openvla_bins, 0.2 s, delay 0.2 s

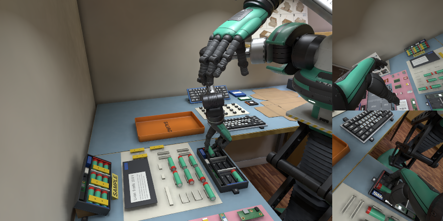R 177 149 838, -37 85 37, 90 24 36, 13, tips 15 31 124, 23 60 126, 6 60 125, -10 42 56, -22 41 51. L 130 -80 467, 3 91 41, 90 -20 39, 96, tips 15 12 123, 21 -106 124, 4 -106 125, -13 -107 122, -28 -104 102. Base. Camera 531, -3 -91 -41

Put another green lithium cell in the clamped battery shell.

128 131 128 126 128 129 0 128 128 128 128 128 128 128 128 128 128 128 128 128 128 128 128 128 128 128 128 128 255 128 128 128 128 128 128 128 128 128 128 128 128 128 128 128 128 128 128
